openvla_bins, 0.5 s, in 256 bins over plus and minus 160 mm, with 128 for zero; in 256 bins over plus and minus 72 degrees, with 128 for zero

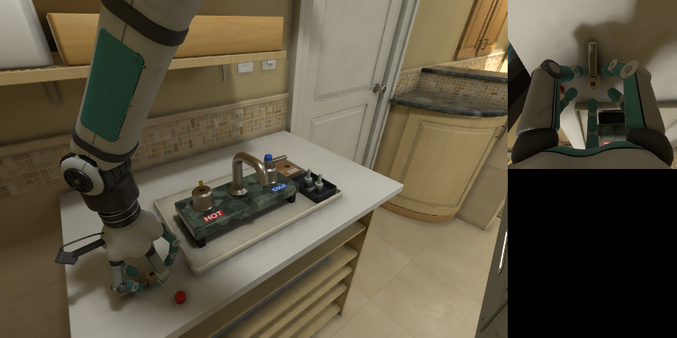R -210 204 507, 8 83 55, 32 -54 77, 55, tips 0 -35 147, 34 -11 147, 21 29 147, -21 29 147, -34 -11 147. Base. Camera 469, 0 -86 -51

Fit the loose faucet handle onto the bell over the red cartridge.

128 138 135 128 128 128 59 128 134 128 122 130 128 125 124 128 132 124 128 134 130 128 128 128 128
